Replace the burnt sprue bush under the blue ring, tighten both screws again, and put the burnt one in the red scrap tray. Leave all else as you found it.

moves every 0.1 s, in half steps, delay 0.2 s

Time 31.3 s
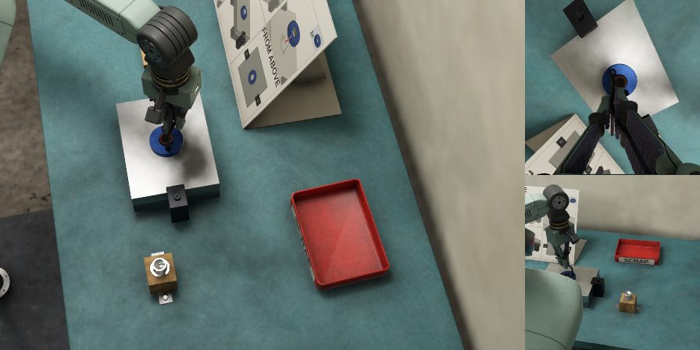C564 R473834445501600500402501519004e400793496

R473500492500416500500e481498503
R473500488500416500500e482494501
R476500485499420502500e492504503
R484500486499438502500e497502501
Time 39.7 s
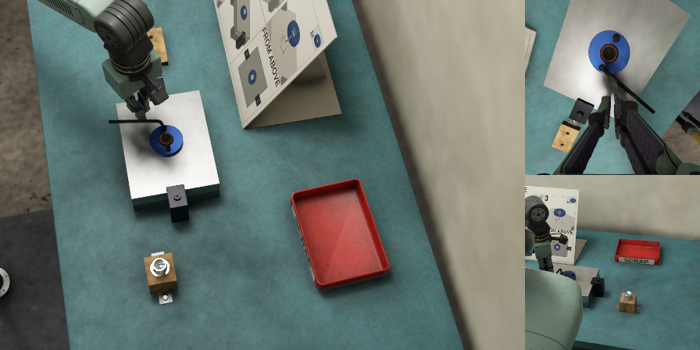C564 R457838447501600500421501439005e387800501

R587502436499512502500
R607500486497512501500
R605500535498514499500
R571500582498514499500e507516505
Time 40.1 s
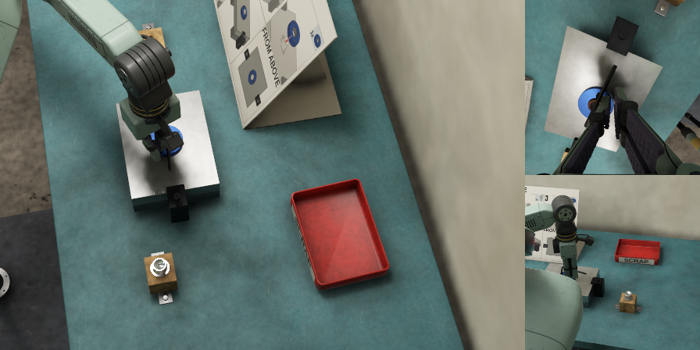C564 R476838435499600500415500448005e409797495

R527500608498514499500e462512521
R470500607501514498500
R426500583501512498500
R399500532501512498500
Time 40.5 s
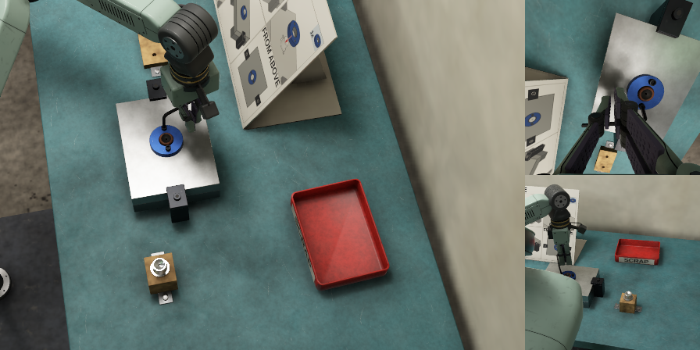C564 R477838456500600500410499457005e404800499

R392500483500514500500
R418500433502514501500
R452500400501514503500
R508500392501514503500
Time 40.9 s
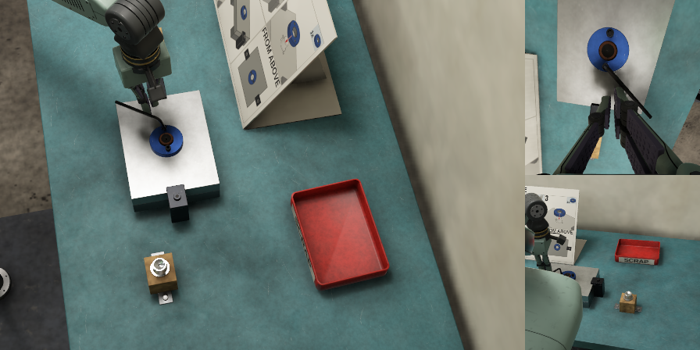C564 R458838452501600500406501465005e388803503

R557500405499512502500
R591500446497512501500
R609500491497514501500
R597500547500514500500
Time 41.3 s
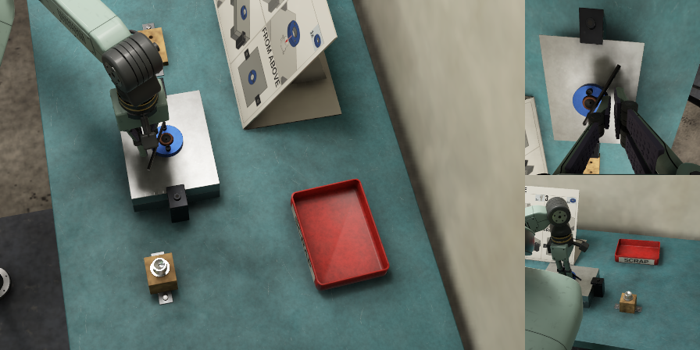C564 R468838434500600500403500475005e406797497

R564502587501514498500
R514500607499514497500
R463500604499512497500
R418500571501512498500e397510531
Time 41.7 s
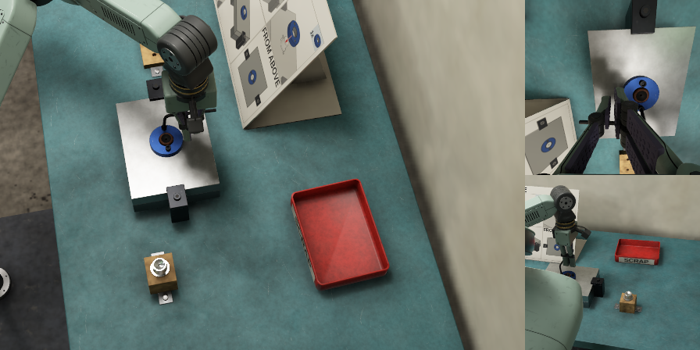C564 R481838450499600499401499486005e409802498

R395500524502514501500e393496520
R397498470502514501500e422492509
R419498425500514500500
R466500398499514502500
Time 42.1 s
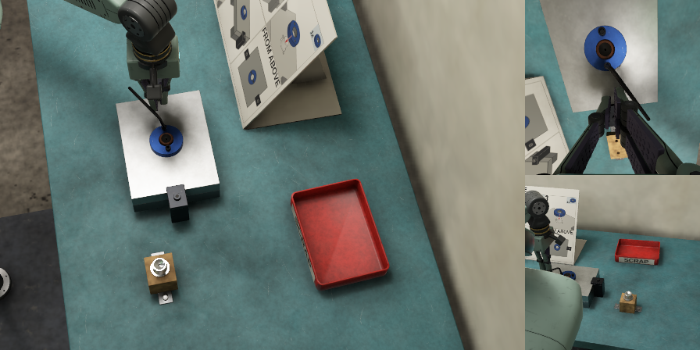C564 R461838456501600500400501496005e388804503

R516500389501514503500
R567502414499512502500
R599502450497512501500
R607500506497514501500
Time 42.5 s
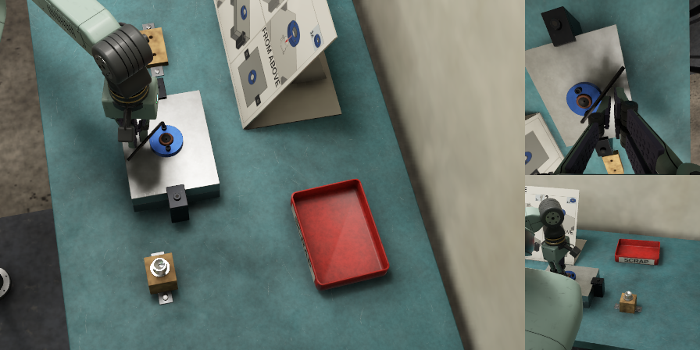C564 R466838434500600500400500507005e401798498

R596500555500514500500e542512490
R553500593501510498500
R513500609501506498500
R483500589
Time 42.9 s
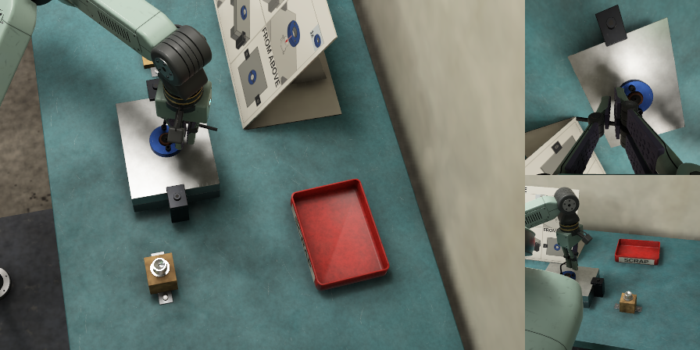C564 R481838445499600500401499515005e411800496

R469500556
R473500527
R486500511
R505496498500500500500
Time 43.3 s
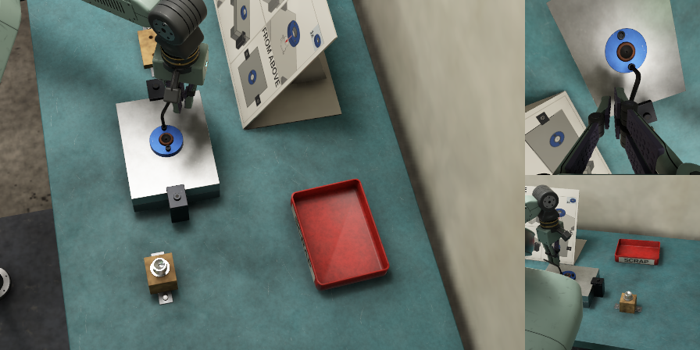C564 R476838459500600500401500516005e401803500

R516486489497500501511
R513466490492500503500
R500454496484500502523
R471468500481500503500e471498507
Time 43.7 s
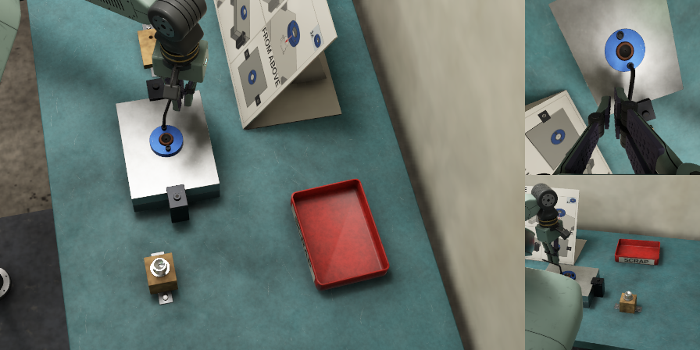C564 R478833457499600496401500516013e403802499

R452490505481500503500e443492510
R463498504488500501500e453492508
Re484496502
hold
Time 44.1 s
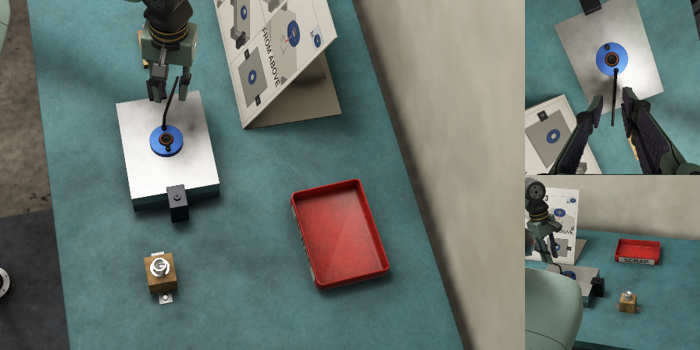C564 R471830458498599485401501516028e395801501

R500502500499500502500
R500502500
R503512499500506500500
R503520499501510498494
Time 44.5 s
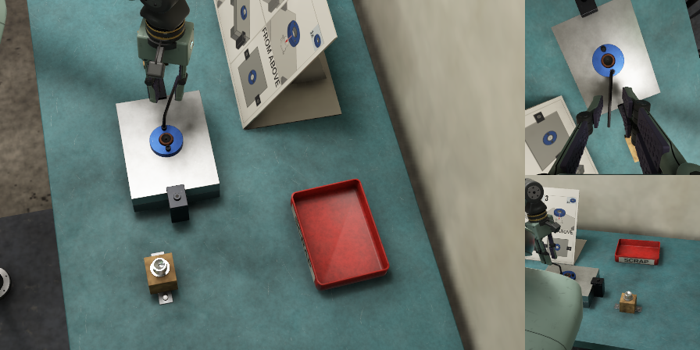C564 R471830458497599485401500517028e395801501

R503522499
R500518500
R500512500
hold
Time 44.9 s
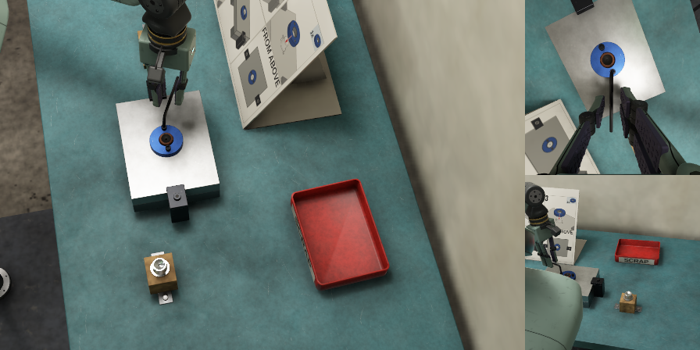C564 R472834457497599485402501521022e396804502

hold
R500500500502500501478
hold
hold
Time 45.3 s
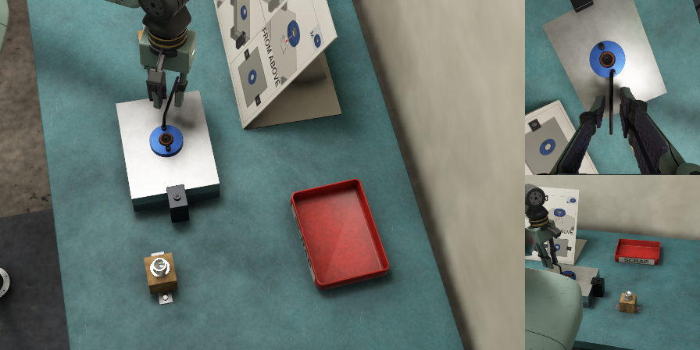C564 R472835457497599486402500521022e396804502

hold
hold
hold
hold
